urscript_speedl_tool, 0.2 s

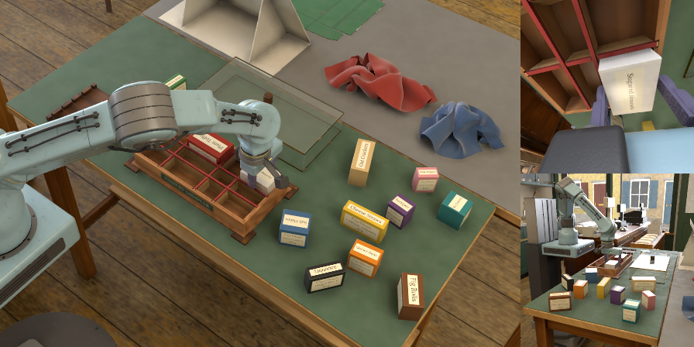R 20 1160 954, 0 100 0, 61 0 79, 63. Base. Camera 1219, 2 76 64, 100 -3 0

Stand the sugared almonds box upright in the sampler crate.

speedl(in_tool([0.002, -0.011, -0.084, 0.00, 0.00, 0.00]), a=5)
rq_move(33)
set_base([0.000, 0.000, 0.00])
